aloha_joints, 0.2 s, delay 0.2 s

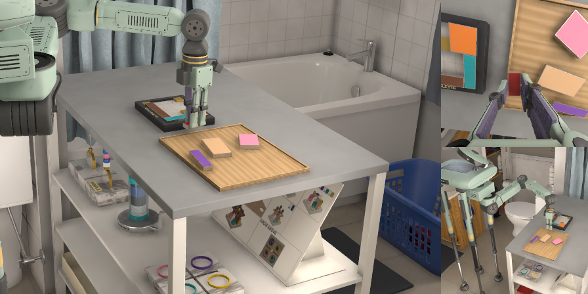R joints -71 108 89 103 72 87 -42, 693 149 60, 0 0 -100, 17 -99 0, 23. Torso joints 613. Base. Camera -120 -1435 745, 45 80 -39, 88 -48 4
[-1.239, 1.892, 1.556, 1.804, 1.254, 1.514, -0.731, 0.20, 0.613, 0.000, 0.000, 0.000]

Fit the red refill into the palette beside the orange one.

[-1.262, 1.926, 1.614, 1.621, 1.217, 1.516, -1.057, 0.16, 0.613, 0.000, 0.000, 0.000]
